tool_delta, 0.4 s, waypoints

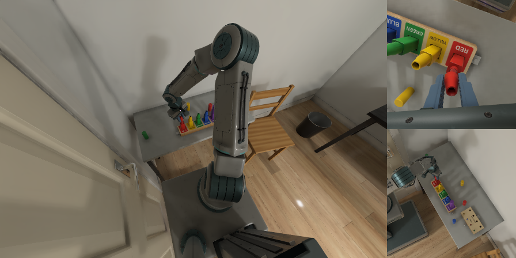R -77 639 521, 12 98 13, -67 17 -72, 21. Base. Head -19 55. Camera 774, 0 82 57, 100 0 0

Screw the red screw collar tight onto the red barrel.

R501504518499499500496 B500500500
